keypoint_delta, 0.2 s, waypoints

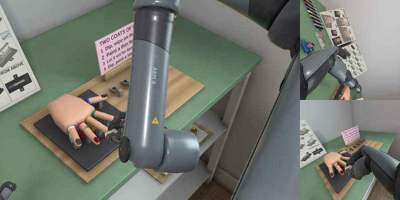R -32 603 517, -68 71 20, 26 -1 96, 8, tips 17 34 123, 24 58 125, 6 59 125, -14 43 56. L -212 435 250, 1 -15 99, 96 -28 -5, 96, tips 17 13 122, 29 -106 123, 6 -107 125, -18 -107 121. Base. Camera 702, 6 69 72, 100 -8 0

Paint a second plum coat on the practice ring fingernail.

R502500498502500507498500492t502514495i500493498m500492497r500500500 L500500500 B500500500
